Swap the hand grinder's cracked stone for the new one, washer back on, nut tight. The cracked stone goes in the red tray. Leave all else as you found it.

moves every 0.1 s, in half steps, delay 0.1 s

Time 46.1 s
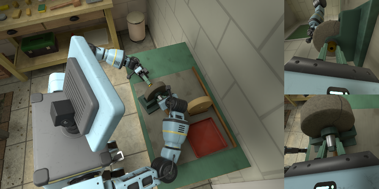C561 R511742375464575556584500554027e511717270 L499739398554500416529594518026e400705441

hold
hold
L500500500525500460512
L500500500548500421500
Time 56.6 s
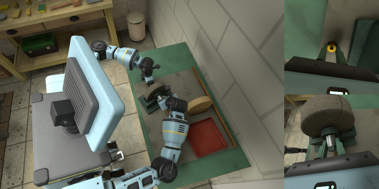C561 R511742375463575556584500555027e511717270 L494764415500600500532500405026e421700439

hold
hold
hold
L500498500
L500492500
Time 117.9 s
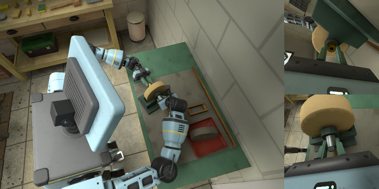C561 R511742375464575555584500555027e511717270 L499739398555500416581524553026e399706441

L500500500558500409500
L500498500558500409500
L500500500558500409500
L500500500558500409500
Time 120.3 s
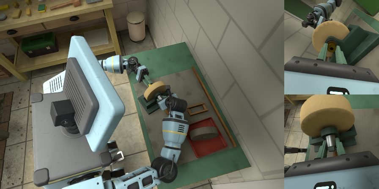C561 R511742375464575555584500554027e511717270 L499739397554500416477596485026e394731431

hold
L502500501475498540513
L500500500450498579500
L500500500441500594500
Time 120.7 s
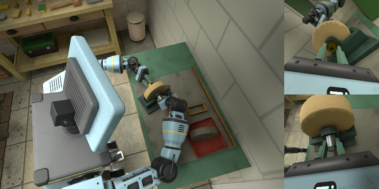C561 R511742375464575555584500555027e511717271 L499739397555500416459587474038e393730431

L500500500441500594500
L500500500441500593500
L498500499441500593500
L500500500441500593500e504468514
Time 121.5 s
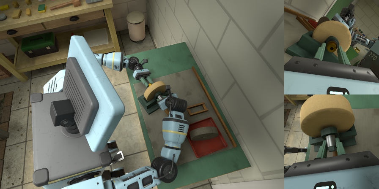C561 R511742375464575555584500555027e511717271 L499739397554501416432442456039e395719437

L500500500441498593500
L500500500441500594500
L500500500441500593500
L500500500441500593500e508478507
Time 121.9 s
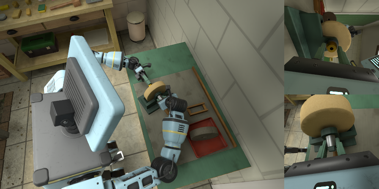C561 R511742375464575555584500555027e511717271 L499739397554500416490401493039e396715439

L500500500441500593500
L499500502441500593500
L498502499441500593500
L500500500441500594500
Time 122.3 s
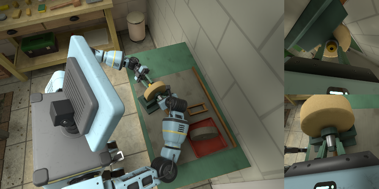C561 R511742375464575555584500555027e511717271 L499739397554500416548418531039e397711440

L500498500441500593500
L500498500441500593500
L500500500441500594500
L500500500441500593500
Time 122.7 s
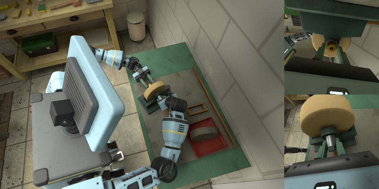C561 R511742375464575555584500555027e511717271 L499739397555500416584498555039e398708440

L500500500441500593500e509482505
L500500500441500594500
L500500500441500594500
L500500500441500593500
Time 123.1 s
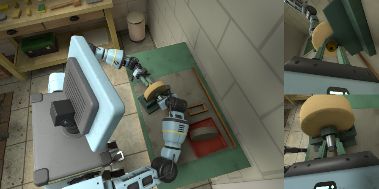C561 R511742375464575555584500555027e511717271 L499739398555500417557573538039e400705441

L500500500445500587500
L500500500466500554500
L500500500488500519500
hold
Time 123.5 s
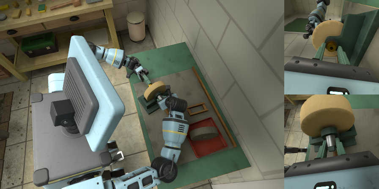C561 R511742375464575555584500555027e511717271 L499739398555501417513599510039e400703442

hold
L501500498508500488483
L501500498517500472500
L498498499534502446500
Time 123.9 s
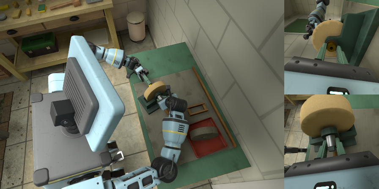C561 R511742375464575555584500555027e511717271 L499739398555501416518598513027e400703442

L500500500550500421500
L500500500556500409500
L500502500558500409495e499508497
L500502500558500409500
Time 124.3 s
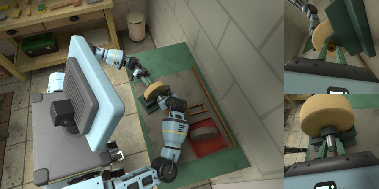C561 R511742375464575555584500555027e511717271 L499739397555500416566561543026e399706441

L500502500559500407500
L500502500558500409500
L500502500558500409500
L500502500560500410500
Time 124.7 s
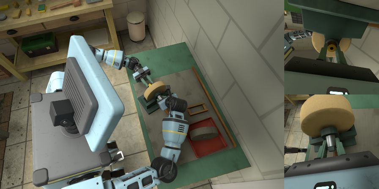C561 R511742375464575555584500555027e511717270 L499739397554499416583484554026e399708440

L500502500561500408500e496508499
L502502501558500409500
L502502501558500411500
L502502501561498408500
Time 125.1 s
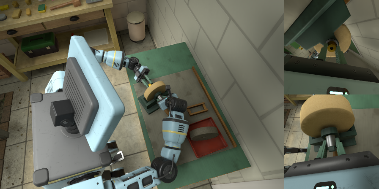C561 R511742375464575555584500554027e511717271 L499739397554499416547417531026e398711440

L502502501559498407500
L501502503558500409500
L501500503560498410500e495508496
L502500501558498409500
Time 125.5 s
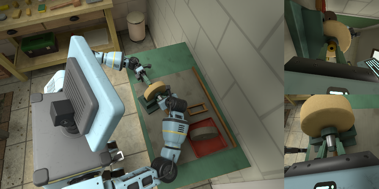C561 R511742375464575555584500554027e511717270 L499739397554500416489401493026e396715438

L501500503558498409500
L501500503561498408500
L501500503561498408500
L501500503559498407500e494516494
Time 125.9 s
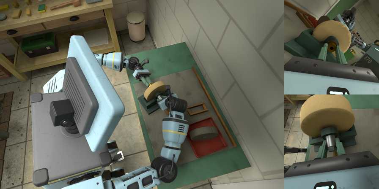C561 R511742375464575555584500555027e511717270 L499739397554500416427450453026e395719437

L501500503558498409500
L501500503558498409500
L501500503558498409500
L499500502558498409500
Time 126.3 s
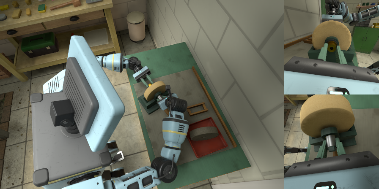C561 R511742375464575555584500555027e511717271 L499739397554501416419529449026e394723435

L499500502558500409500e495524488
L499500502558500409500
L500500500554500414500e499540477
L499500502534500446500
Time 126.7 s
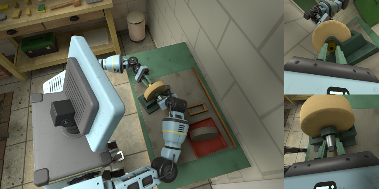C561 R511742375464575555584500555027e511717271 L499739397555501416462590476026e394729432

hold
hold
hold
L500500500500500500500
hold
hold
hold
L500500500500500500500
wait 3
L500500500475500540513
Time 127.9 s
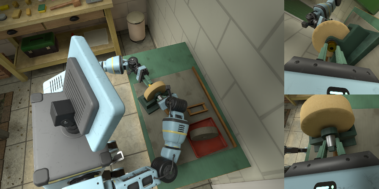C561 R511742375464575555584500555027e511717271 L499739397555500416478596486026e394734429

L500500500449500580500
L500500500441500593500
L500500500441498593500
L498500499441500594500e502464520
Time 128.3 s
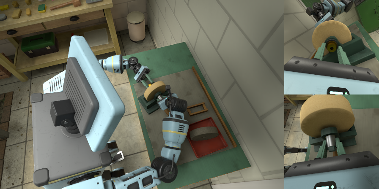C561 R511742375464575555584500555027e511717271 L499739397554500416438568460039e394729432

L500500500441500594500
L499500502441500594500
L498500499441500593500
L500498500441500593500
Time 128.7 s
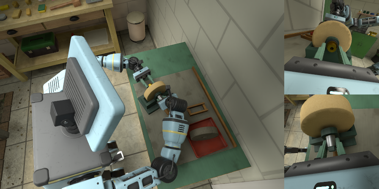C561 R511742375464575555584500555027e511717271 L499739397554501416416491446039e395723435

L500498500441500594500
L500500500443498593500
L500500500443500593500
L500500500441500594500e508476509
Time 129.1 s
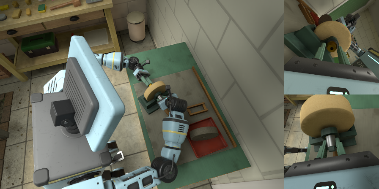C561 R511742375464575555584500555027e511717271 L499739397554501416450420467039e395718437

L500500500441500594500
L500500500441500593500
L500500500441500594500
L500500500441498594500
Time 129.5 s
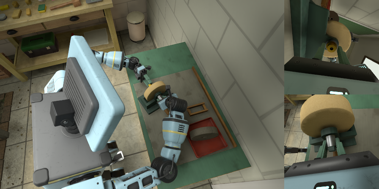C561 R511742375464575555584500555027e511717271 L499739397554500416516402510039e397714439

L500500500441500593500
L500500500441500593500
L500500500441500593500
L498500499441500593500e506480506
